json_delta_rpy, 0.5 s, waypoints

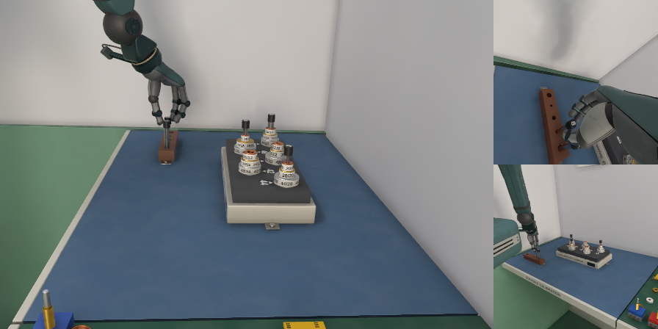R 604 187 90, 0 0 -100, 95 30 0, 25, tips 15 27 125, 24 67 125, 7 67 125. Camera 284 -807 356, 45 83 -34, 89 -46 5

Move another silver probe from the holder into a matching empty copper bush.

{"arm": {"position": {"x": 0.3, "y": -0.1, "z": -0.1}, "rotation": {"roll": -0.2, "pitch": 0.0, "yaw": -0.1}, "grip": 0.00, "thumb": {"thumb_x": 0.8, "thumb_y": 10.5, "thumb_z": 0.0}, "index": {"index_x": 0.0, "index_y": -9.5, "index_z": 0.1}, "middle": {"middle_x": -0.8, "middle_y": -9.8, "middle_z": 0.1}}}
